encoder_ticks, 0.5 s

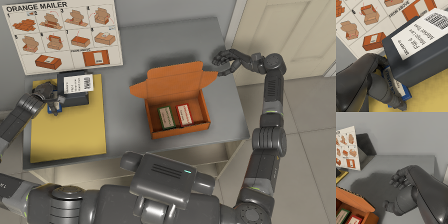R joints 63 20 -25 32 90 -74 -16, 641 -170 938, -28 73 -62, 93 36 0, 41, tips 15 19 124, 21 75 125, 4 76 125, -13 76 122, -28 78 109. L joints 30 74 -47 92 52 -38 44, 481 476 826, 6 -8 -100, -97 -25 -4, 96, tips 16 10 124, 21 -104 125, 4 -103 125, -12 -103 121, -28 -100 105. Torso joints 313. Base. Camera -80 -13 2048, 42 2 -91, 10 -100 2
2768,2273,1766,2411,3074,1201,1869,41,15,19,124,21,75,125,4,76,125,-13,76,122,-28,78,109,2388,2889,1513,3098,2637,1611,2549,96,16,10,124,21,-104,125,4,-103,125,-12,-103,121,-28,-100,105,313,0,0,2048

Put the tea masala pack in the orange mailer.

2767,2274,1766,2411,3074,1201,1869,41,15,19,124,21,74,126,4,75,125,-13,75,122,-28,77,110,2292,3030,1513,3253,2566,1666,2721,84,15,-5,127,21,-97,127,4,-98,126,-12,-99,122,-28,-99,105,313,0,0,2048
